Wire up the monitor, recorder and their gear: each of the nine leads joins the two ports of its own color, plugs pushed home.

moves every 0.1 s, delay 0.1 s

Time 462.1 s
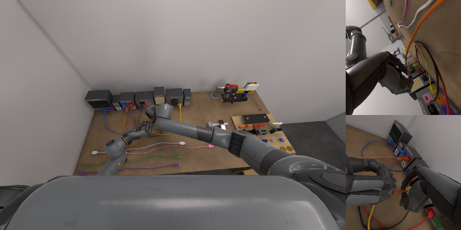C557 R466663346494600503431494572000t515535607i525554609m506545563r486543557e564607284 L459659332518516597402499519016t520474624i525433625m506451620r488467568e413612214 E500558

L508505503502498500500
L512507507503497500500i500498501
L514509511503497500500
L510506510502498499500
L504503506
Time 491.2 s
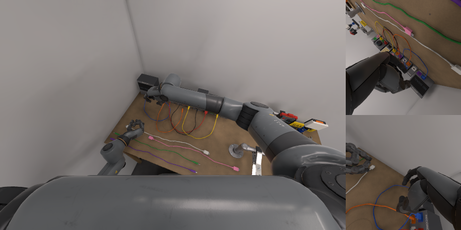C557 R470642362494600500410494544019t517522608i526570610m506544575r487540567e571586300 L446652331482515597407466489015t520473623i525432625m506452619r488467568e412606205 E500558

R502499500 B500500527
B500500512
R503500501 L502500501
hold
hold
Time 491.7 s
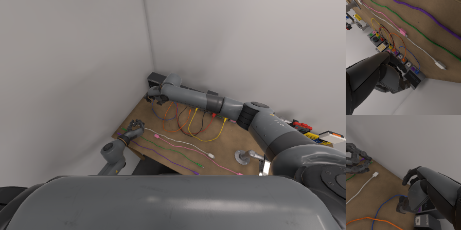C557 R471642362494600500410494544019t517522608i526570610m506544575r487540567e569586302 L446652331482515597407466489015t520473623i525432625m506452619r488467568e412606203 E500558

hold
hold
R504495497502501500500t500504500i500495499
R511488493504502499500t500502500i500498499
R520478487507503498500t501505499i500494498m500500498r500500498
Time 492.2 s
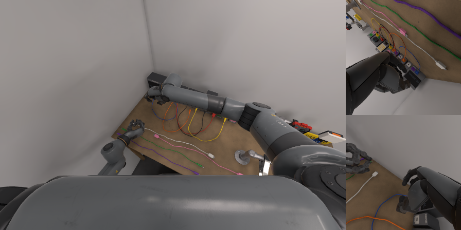C557 R472640361494600503411493545016t517524608i526568609m506544575r487540567e571587301 L446653331482515597407466489015t520473623i525432625m506452619r488467568e412606203 E500558

R528469482510504498500t500503500i500498500m500500501r500501500
R536466481512506498500t500502499i500497499m500500499r500500499
R542468483514507497500t500499500i500500501m500500501r500500501
R548481492516508496500t500500499i500498500
R552497503517508496500t501505499i500494498m500500498r500500498
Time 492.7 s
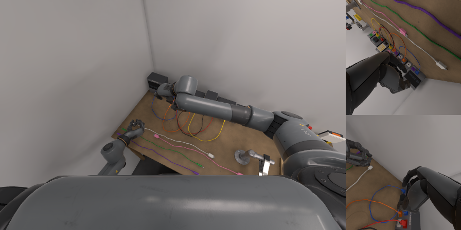C557 R490624354499597525416486552012t517526607i526565608m506544574r487540566e590587292 L446652331482515597407466489015t520473623i525432625m506452619r488467568e412606204 E500558

R550513514516507497500t500501501i500501501m500500501r500500501
R546524521515507497500i500503501m500500501r500500501
R544530524514507497500
R543531525513506497500
R539533523512506497500
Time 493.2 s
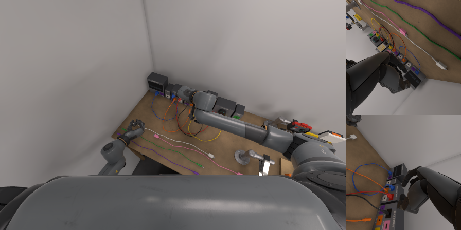C557 R517633364510585551422475558011t518528608i526566609m506544575r487540567e603592274 L446652331482515597407466489015t520473623i525432625m506452619r488467568e412606203 E500558

R533535520511505497500
R524538514508503498500
R514538508505502499500e481524483
R506537504e478522486
R502535502e476521487
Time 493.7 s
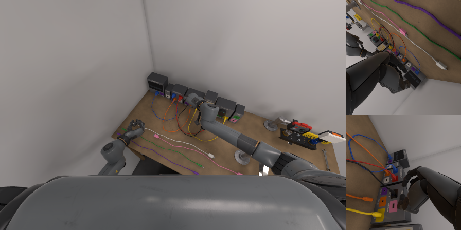C557 R531653372517577562425469559011t518527608i526566609m506544575r487540567e597604262 L446652331482515597407465489015t520473623i525432625m506452619r488467568e412606203 E500558

R501535500501500500500e474521487
R500535500e471520487
R500532500
R501535499
R501531498
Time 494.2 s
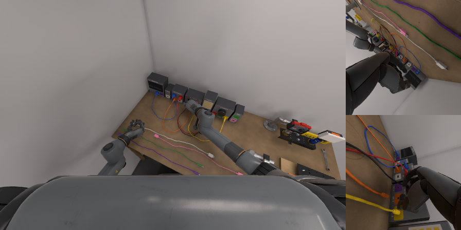C557 R531668374516575564426467558011t518527608i526566606m506544575r487540567e583615256 L446652332482515597407466488015t520473623i525432625m506452619r488467568e412606205 E500558

R501528497i500500504
Ri500500506
hold
R501525498i500499507
R500525498 L499501504
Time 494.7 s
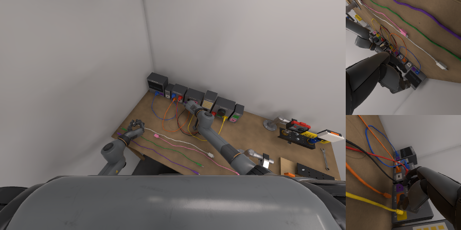C557 R531670375514575564426464558012t518527608i526566606m506544575r487540567e577617255 L446652332482515597407466488015t520473623i525432625m506452619r488467568e412607205 E500558

R500526498i500499507
R501530497496500495500i500500507
R502534497495500494500
R500503505499500500500t500499500i500502507
R500503505
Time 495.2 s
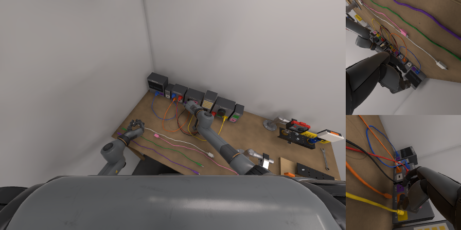C557 R531669375513575565427464558011t518527608i526565608m506544575r487540567e576618256 L446652332482515597407466488015t520473623i525432625m506452619r488467568e412606206 E500558

Ri500504506
hold
Ri501508506 L500502503
R502513503i501509505
R502514503i501509505
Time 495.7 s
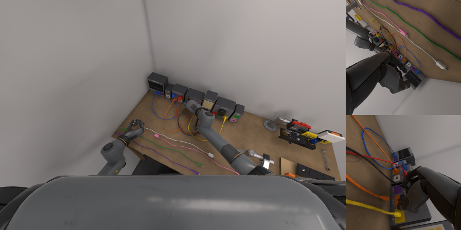C557 R530667375512575565427462557010t517526608i525562610m506544575r487540567e577617254 L446652332482515597407466488015t520473623i525432625m506452619r488467568e412606205 E500558

R502516503i501510504
R501518504
R501520503i501509504
R501521503 L500502504
R499502504499500499500i501508505
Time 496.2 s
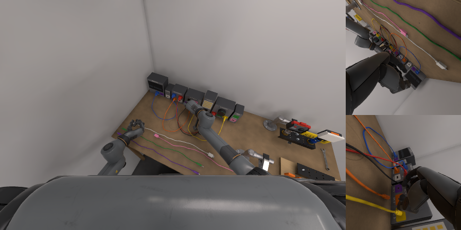C557 R531669375512574566427461557012t517526608i526567609m506544575r487540567e575618253 L446652332482515597407466488015t520473623i525432625m506452619r488467568e412606205 E500558

R498501504498500498500
R498506506 L499502504
hold
hold
hold
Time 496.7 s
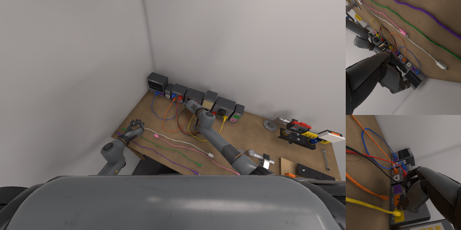C557 R531667374511575566427462556012t517526608i526565609m506544575r487540567e578617253 L446652332482515597407466488015t520473623i525432625m506452619r488467568e411606205 E500558

R499508505498501498500t500503500i500501503
R499507504t500505500i500496501
R499505503i500496501
R499505501i500496501
R500506500499501498500t500502500i500502501
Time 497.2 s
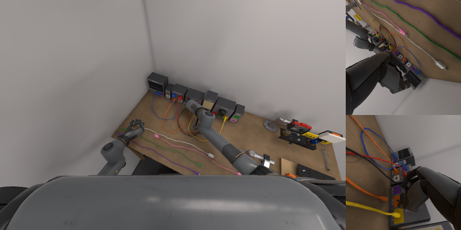C557 R530667374512575565427463557005t517530608i525561608m506544575r487540567e579617253 L446652332482515597407466489015t520473623i525432625m506452619r488467568e412606204 E500558

R501506500 L501501501
R501505499t500502500
Rt500503499i500501501
Rt500504500i500501501
Rt500504500
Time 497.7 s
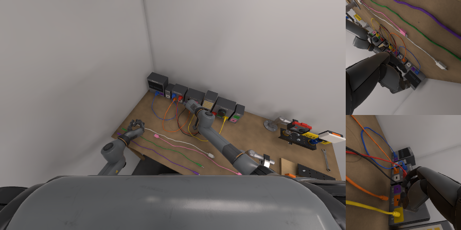C557 R530667374513575565427463558003t518534608i525562608m506544575r487540567e579617253 L446653332482515597407465489015t520473623i525432625m506452619r488467568e412606204 E500558

R499504500
Rt500503500
Ri500501501
Rt500503499 L499500501
hold
Rt500503500
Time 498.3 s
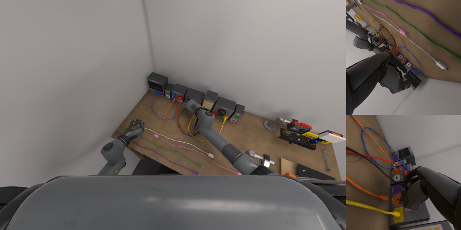C557 R530667374513575565427463558000t518539607i525563607m506544575r487540567e579617253 L446652332482515597407465489015t520473623i525432625m506452619r488467568e412606204 E500558

R499503499
Rt500502500
Rt500503500i500501501
Rt500503500
Rt500503500
Rt500504500
